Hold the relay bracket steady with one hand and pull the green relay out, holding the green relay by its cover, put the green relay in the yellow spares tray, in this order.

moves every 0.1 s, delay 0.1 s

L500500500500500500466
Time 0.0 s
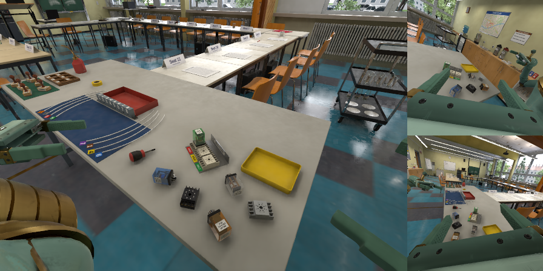C537 R547536283447506585578463551110e602589200 L435554326597506525526481405110e389573244

L506501505499499503500
L516503514499498509500
L527507523497497515500
L536511531496494520500e487488534
L539513534495490522500e489492541
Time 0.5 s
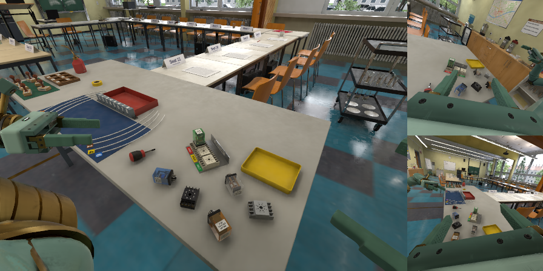C537 R547536284447506585578463551110e602589199 L447558336592528529534483408076e384568254

L539512534494488521500e490489548
L538513532494486520500e495489556
L537513531494484518500e500483562
L536513528493482516500e504478565
L534514526492480515500e510470568
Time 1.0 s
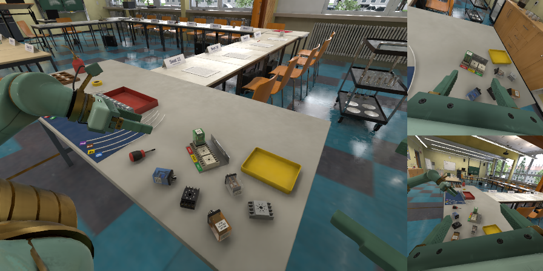C537 R547536284447506585578463551110e602589200 L468565354565562544562489423076e382559286

L533515524493479513500e519471568
L532516520494478510500e528471565
L530516518494476508500
L528517515495475506500
L526517513497475504500
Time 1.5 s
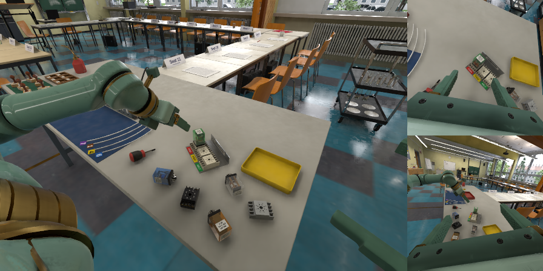C537 R547536284448506585578463551110e602589199 L485574365531577555590495457076e398542320

L524517510499475503500
R499499499e501500500 L522517506501475502500e551468536
Re500500501 L519517504503475502500e555465530
L515515503505475502500e559465523
L513516500506476502500e562471518
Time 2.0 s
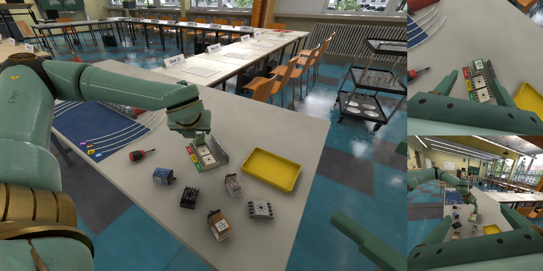C537 R547536283447506585578463551110e602589200 L496582369502577564600498499076e420528336

L512514498506477502500e562477512
L510513497505480502500e558482506
L506510497504485503500e547486501
L503506497503489502500e533492499
L502504497502493501500
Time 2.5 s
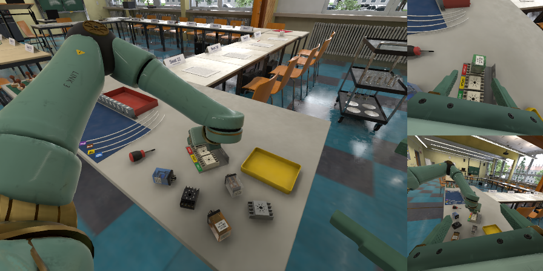C537 R547536284447506585578463551110e602589199 L501589369475569568594500535076e451516342

hold
hold
hold
hold
hold
L498505507
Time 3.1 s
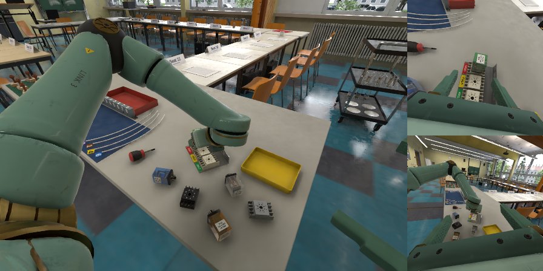C537 R547536283447506585578463551110e602589200 L501589368471568567592500539076e456515342

L496511514
L495519520500499500500e502507502
L494524523e502510503
L493524520e501512503
L493523515e503508502
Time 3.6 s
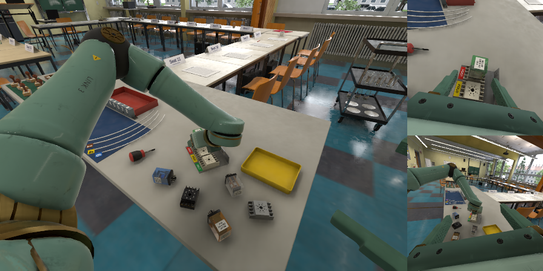C537 R547536283447506585578463551110e602589200 L499599378470568567592501540076e457520343

L495517511e504505501
R500500499 L496512507
L498506503
hold
hold
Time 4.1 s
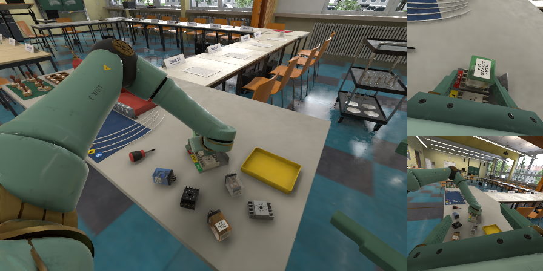C537 R547536283447506585578463551110e602589199 L497607383471568567592500540076e458523344

hold
L500499500
hold
L500498500
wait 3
L500500500500500500460
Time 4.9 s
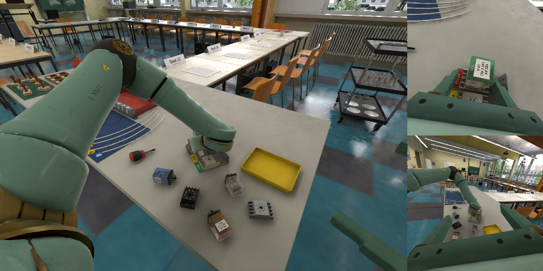C537 R547536283447506585578463551110e602589200 L497606383471568567592500540076e458523344

L500500500500500500460
L499499499500500500460
L499499499500500500490
R500501502499500500460 L501492499500500500490
R501503506498499499460 L502480498500500500490
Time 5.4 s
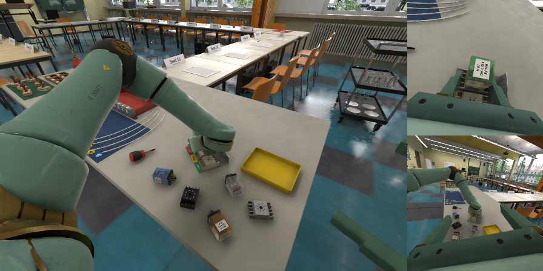C537 R547537284447507585578464551102e602589200 L497605383471568567592500540059e458522344

R502505511497498499460 L507472496500506499500
R503508515495497499500 L513471494500515499500
R503509518494496498500 L517474493500522499500
R504509518494496498500 L518480492500524499500
R504509518494497499500 L519486491500524500500
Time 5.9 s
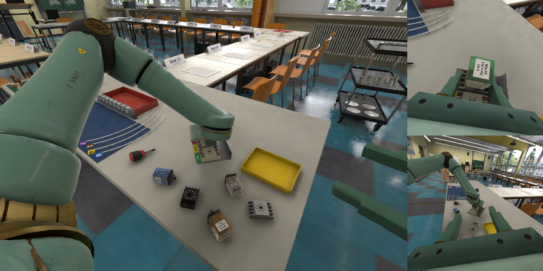C537 R549541293442516580573467559062e604585205 L504592379492568573599500511059e449514341

R504510518494497499500 L520488490501524500500
R504509519494497498500 L521490489500525499500
R504509518494497498500 L521491488500525499500
R504509518494497498500 L521493488500524499500
R504509518494497498500 L521494487500524499500
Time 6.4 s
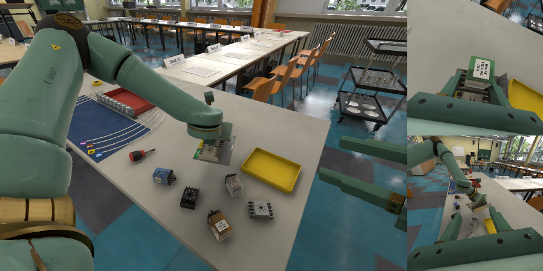C537 R551547304438528574568472568062e605580212 L516587374526568569594501465059e440513340

R504509519494497498500 L521495486499525499500
R504509518494497499500 L521496486499525499500
R504509518494497499500 L521497486500524499500
R504509518494497498500 L521497485500524499500
R504509518494497498500 L521498485500525499500
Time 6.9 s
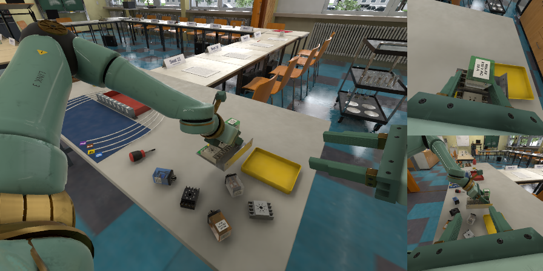C537 R553553314434538565562479575062e604573220 L528586366554568550567501426059e434516339

R504509518494497498500 L520498485500525499500
R504509518494497498500 L519499485499524500500
R505508518494497499500 L518500484499524500500
R505508518494497499500 L518501484499525499500
R504509518494497498500 L517501485500524499500
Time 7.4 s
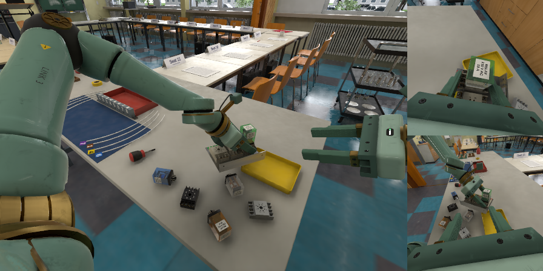C537 R555558324432546556557486581062e602567228 L538587358570568522530500405059e437513339

R504509518494497498500 L517500487500524499500
R504508518495497498500 L516499487500524500500e554470487
R504508518495497498500 L515499487501524500500e535490494
R503509519494497498500 L512502486500524500500e521507503
R503508518494497498500 L510501487499523500500e515513506
